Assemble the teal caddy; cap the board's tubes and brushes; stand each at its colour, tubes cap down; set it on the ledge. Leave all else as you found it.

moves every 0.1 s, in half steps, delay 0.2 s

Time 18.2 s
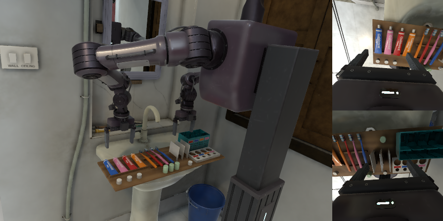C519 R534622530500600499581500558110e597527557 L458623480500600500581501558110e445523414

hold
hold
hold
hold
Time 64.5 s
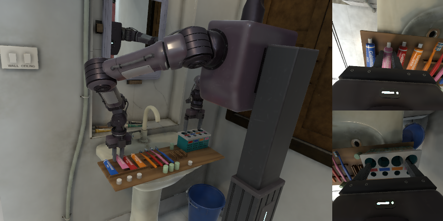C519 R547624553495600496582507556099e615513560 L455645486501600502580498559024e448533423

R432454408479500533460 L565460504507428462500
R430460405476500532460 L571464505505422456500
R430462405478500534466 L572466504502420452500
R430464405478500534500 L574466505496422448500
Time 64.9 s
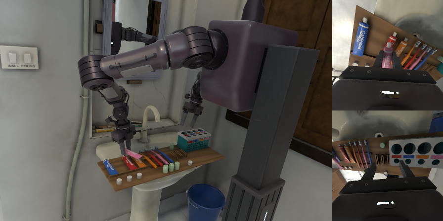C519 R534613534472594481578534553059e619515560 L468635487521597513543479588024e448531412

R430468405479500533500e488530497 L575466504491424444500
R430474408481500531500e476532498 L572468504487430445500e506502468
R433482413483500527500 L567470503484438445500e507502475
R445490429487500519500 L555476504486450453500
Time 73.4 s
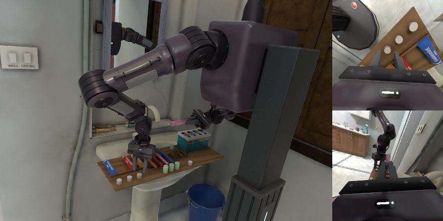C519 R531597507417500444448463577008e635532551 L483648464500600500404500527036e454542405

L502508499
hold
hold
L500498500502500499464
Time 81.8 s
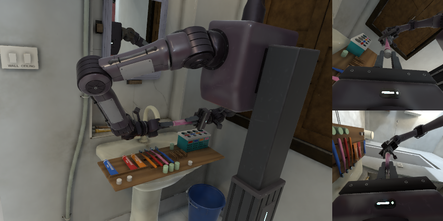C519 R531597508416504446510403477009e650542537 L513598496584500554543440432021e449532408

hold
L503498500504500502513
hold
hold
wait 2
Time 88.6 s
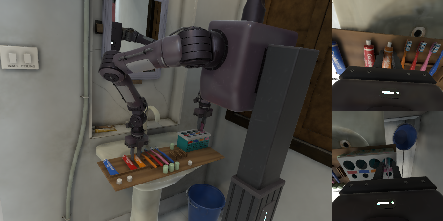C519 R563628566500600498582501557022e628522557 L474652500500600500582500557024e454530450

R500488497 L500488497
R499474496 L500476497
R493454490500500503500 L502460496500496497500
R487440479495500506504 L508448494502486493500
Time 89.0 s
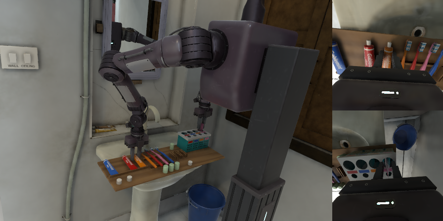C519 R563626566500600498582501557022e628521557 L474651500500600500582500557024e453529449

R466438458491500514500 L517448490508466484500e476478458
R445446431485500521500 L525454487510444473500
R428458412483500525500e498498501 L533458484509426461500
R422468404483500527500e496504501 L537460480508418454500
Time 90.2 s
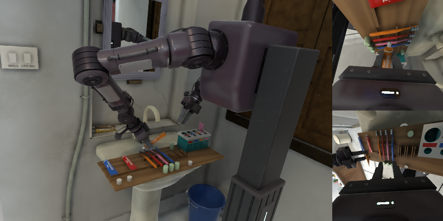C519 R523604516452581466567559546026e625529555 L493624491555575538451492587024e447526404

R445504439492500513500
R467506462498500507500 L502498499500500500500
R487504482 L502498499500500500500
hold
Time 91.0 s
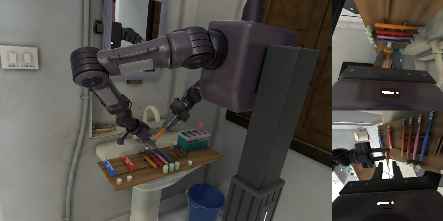C519 R507604499442571460558571540026e616537554 L494623490558571540443500582024e448526403

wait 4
R500502497504500502500
R496506495507500502500
R489516488507500502500
R481524484507502502500
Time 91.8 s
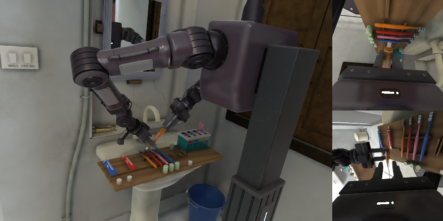C519 R507605498441571461558571541026e616538553 L494623490558571540443500582024e448526403

R477526482504500502500
R481526487
R487518492501500502500
R494508495
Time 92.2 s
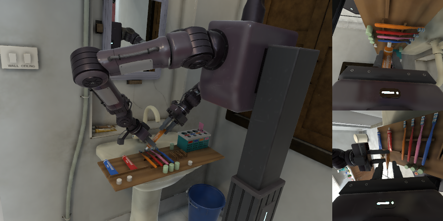C519 R502610495440571464557570544026e610542552 L494623490558571540443500582024e448526403

R500502497
hold
hold
R502498499500500500482
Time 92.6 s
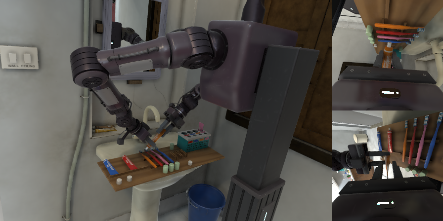C519 R501612494440571464556570544026e609543551 L494623490558571540443500582024e448526403

hold
hold
hold
hold
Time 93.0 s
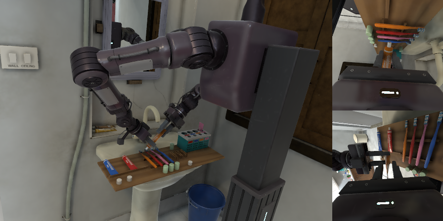C519 R501612494440571464557570544011e609543551 L494623490558571540443500582024e448526403

hold
hold
R503498500500500500497
R503498500500500500506
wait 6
L503500498500500500511
hold
hold
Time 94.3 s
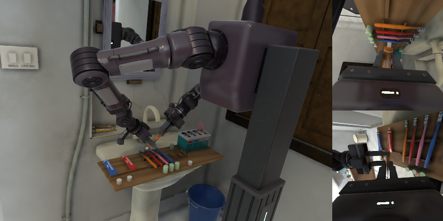C519 R501612494440572464557570544009e609543551 L494623490558570540443500582025e448526403

hold
hold
hold
L499494498
L494488495
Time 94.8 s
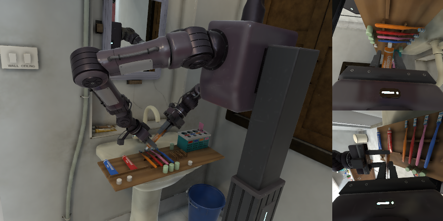C519 R501612494440572464557570544009e609543551 L494624490558570540443500582036e448526403

R504498499 L485480486497498502500
R506496501 L471474474492494506500
R512490503504496505500 L464482457481486511500
R522480509508488514500 L457502442464474519500
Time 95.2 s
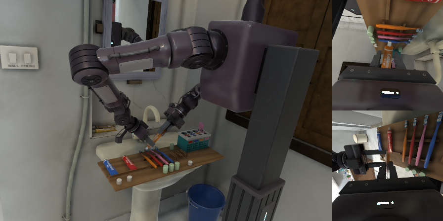C519 R501612495440572464557570544008e609543551 L490620487556573539442501581036e448522399

R531474515514476529500 L456524430453464527500
R539470516523462545500 L460542425449456532500
R545470517531454556500 L464556424450452537500
R545470517537452564500 L468566429457452539500
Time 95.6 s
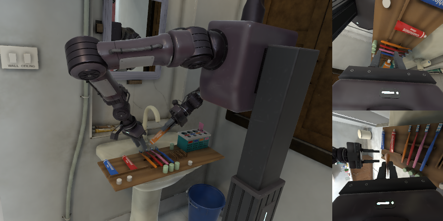C519 R507607497433562460532573560008e620539552 L480624472533591524421512561036e449519394

R546474518542456571500 L472564441464458536500e494528542
R547478517545460571500 L480556455476468528500e495528544
R549482519546466573500e540486490 L488540474486480518500
R549482519548472576500e530492490 L497520485492492509500
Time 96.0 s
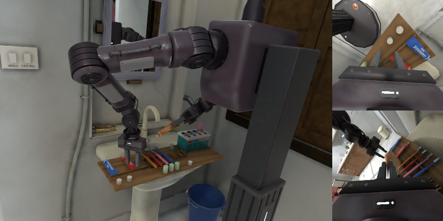C519 R517601502422538451474552581008e635535550 L474638459504600504405503531036e448524401

R549482516548478576500 L501506494
R548486514547484570500
R541490512538490559500 L502500499500500500500
R528494507525494541500
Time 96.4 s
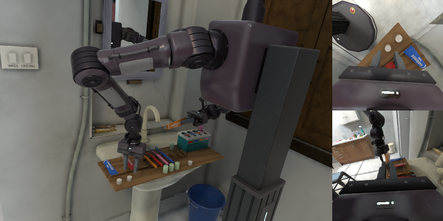C519 R527598506417510445445498583008e641534548 L474641457500600500404500527036e448526403

R514496502514498522500
R506498501
R502500499501500502500
hold
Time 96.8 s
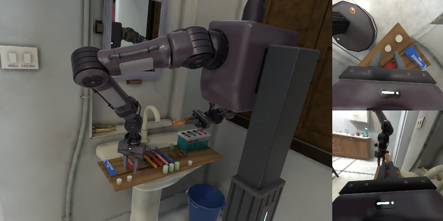C519 R531597508417500444445476580008e641535547 L474641458500600500404500527036e448526403

hold
R502498499
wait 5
R500498497
hold
hold
hold
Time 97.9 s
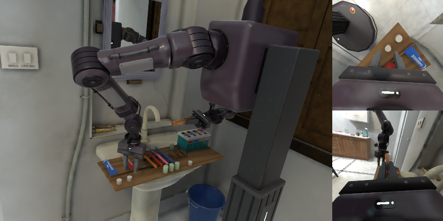C519 R531597507417500444445476580008e641535547 L474641458500600500404500527036e448526403

L500510497
L499524498
L499538498
L499546498501500502500
L502538499
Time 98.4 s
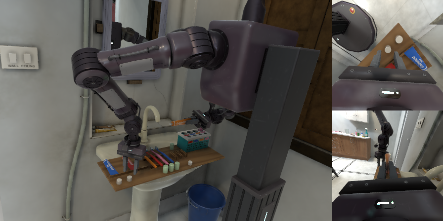C519 R531597507417500444445476580008e641535547 L473645457500600500404500527036e448528405

L500520500
L500508500
hold
hold
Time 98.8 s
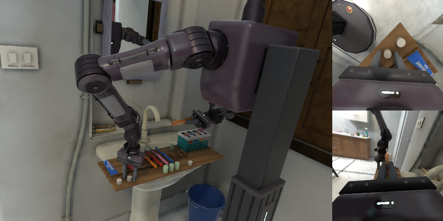C519 R531597507417500444445476580008e641535547 L473652457500600500404500527036e449531407

L502498499500500500464
hold
hold
hold
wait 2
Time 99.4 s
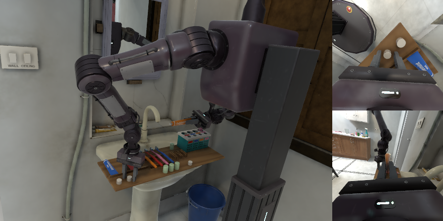C519 R531597507417500444445476580008e641535547 L473652457500600500404500527026e449531407

hold
hold
L502488499
L502474499
L503458500502498499500
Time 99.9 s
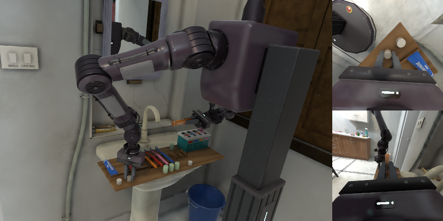C519 R531597507417500444445476580008e641535547 L473652457500600500404500527021e449531406

L506444505502494496500
L513436511507486485500
L521436519514474472500
L531438525518462457500
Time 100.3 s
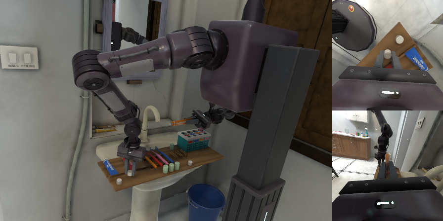C519 R531597507417500444445476580008e641535547 L474642459502600502403502524021e448525401

L536438533520454446500
L537438537518450437500
L540438540515450432500
L541438542509454428500
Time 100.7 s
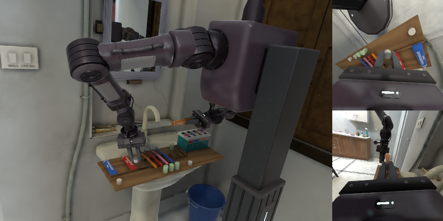C519 R531597507417500444445476580008e641535547 L481628465532592521406534496021e450518390

L542440541505458426500
L542440541502464424500
L544438542499468421500
L545440541495474419500e497530522
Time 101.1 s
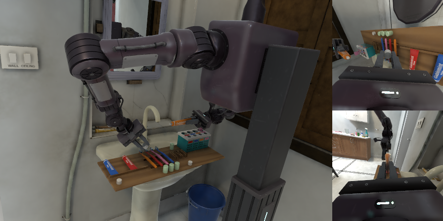C519 R531597507417500444445476580008e641535547 L489615474564563543443577472021e451518388

L546444538494480420500
L543450538492488429500
L542460534492492439500
L533472525495496459500
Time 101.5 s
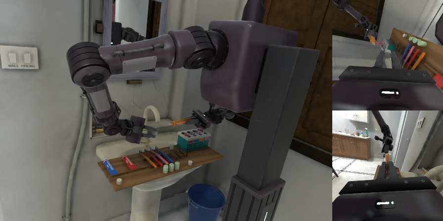C519 R531597507417500444445476580008e641535547 L498602484581520555501593464021e451526393

L523484515497498480500
L512494506500498493500
hold
L502500499500500500500
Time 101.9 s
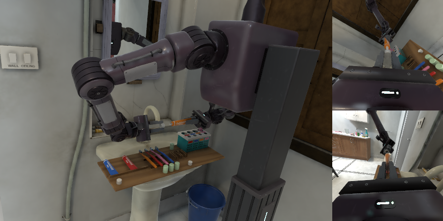C519 R531597507417500444445476580008e641535547 L504597489582500557526589462021e453532394

hold
L502498499
hold
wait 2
L505500504
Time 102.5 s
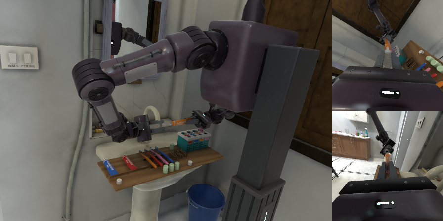C519 R531597507417500444445476580008e641535547 L504597489582500557527588462021e453532395

L510502507502502499500
L518502514
L526500518500502500500
L529500519
L526500515
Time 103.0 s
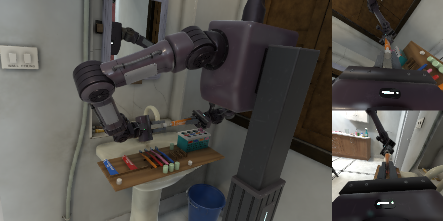C519 R531597507417500444445476580008e641535547 L507597492583499556527589462021e453535397

L524498512
L519498509
L514498505
L508498504
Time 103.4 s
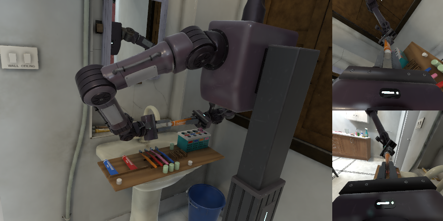C519 R531597507417500444445476580008e641535547 L512597495583499556527589462021e453537399

L507498502
hold
hold
R499498496486500491500 L504498499514500509500
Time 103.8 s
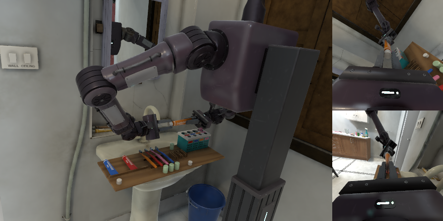C519 R531597508417500444445476580008e641535547 L513597496583499556527589462021e453538399

R499498496469500481500 L506498501531500519500
R499498496452500468500 L506498501550500530500e493494515
R498498494438500459500 L506496501562500541500
R498498494424500451500 L503496500576500549500
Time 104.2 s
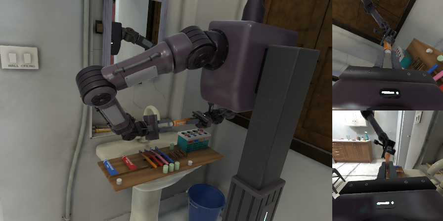C519 R531597508417500444444502583008e642536546 L513597496583499556514597482021e453537400

R498498494416502447500 L506496501584500553500
R499498496414502444500 L506496501587498555500
R499496496411500444500 L506496501589498556500
R498496494411500444500e504506495 L506496501589498556500e492490516
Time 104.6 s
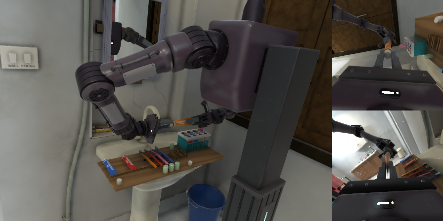C519 R531597508417500445459567562008e645537544 L513597496583499555475588539021e451535402

R498496494414502444500 L504496499587498558500
R498496494414502444500 L506496501587498558500
R498498494411500444500 L504498499587498558500
R498498494411500444500 L504498499587498558500
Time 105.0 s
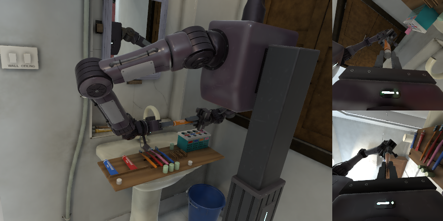C519 R531597508416501445498600506008e647538542 L513597496583499556447529580021e450533404

R496496495414502444500 L504498499589498556500e494492522
R498496497413502442500 L506500501589498556500
R498496497411500444500 L506500501587498558500
R499498496413502445500 L504500499587498558500
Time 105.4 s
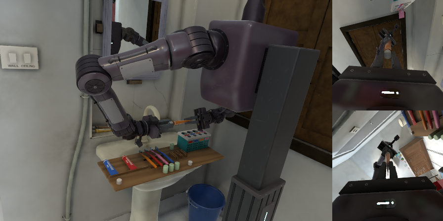C519 R531597508417503445538575446008e649540540 L513597496583498556450453573021e449531408

R496496495413502445500e499508496 L504500499587498558500
R496496495411500444500 L504502499587498558500
R498496497411500444500 L504502499586498556500
R498498497413502445500 L504502499587500558500
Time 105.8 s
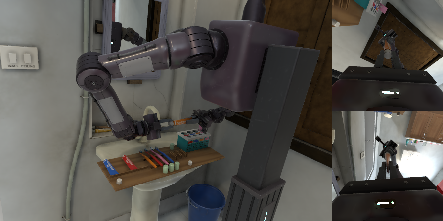C519 R531597508417503444556506418008e649541538 L514597496583498556482404523021e448530411

R498498497414502444500 L504502499585500559500e499500506
R498496497415502446500 L504500499584500557500
R496496495416502447500 L506500498582500554500e501502504
R498498497426502453500 L504502499573500548500
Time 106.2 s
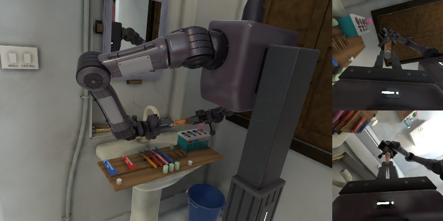C519 R531597508418503443541434437008e651544536 L514597496583498556525411461021e447530412

R498498497436500460500 L506502498564500543500e501504502
R496496498448500466500 L504500499552500534500
R496496495458500474500 L504500499542500526500
R498496497470502483500 L504498499530502520500e501502502
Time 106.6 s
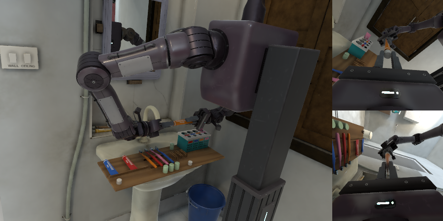C519 R531597508418502442514404477009e651546534 L514597496582498557548450428021e448530412

R498498497479502488500 L506498498521502515500
hold
R498498497495500496500 L504498499
hold
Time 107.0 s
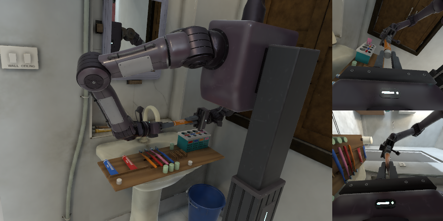C519 R531597508418501443505401491009e651547533 L514598496583499556553466422021e448530412

hold
L504498499504500502513
hold
hold
hold
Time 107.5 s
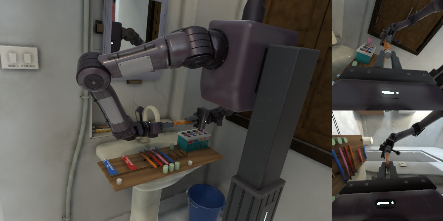C519 R531597508418502443504400491009e651547533 L514598496582499557553467422021e448530412

L500500497
L492500493
L481502487497500502500
R502498499503500500500 L459510478482500506500
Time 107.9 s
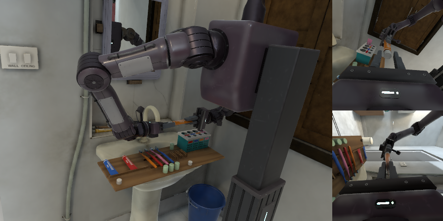C519 R531597508418501443503400492009e651547533 L514598496583498556553468421034e448530412

R503498500508500501500 L439518475464498512503e492456459
R509498508528498504500e503476518 L425532476447494519500e495450449
R515498517552494506500 L417542479432490525500e498450460
R519498529573490508500 L413548482426484527500e496454481
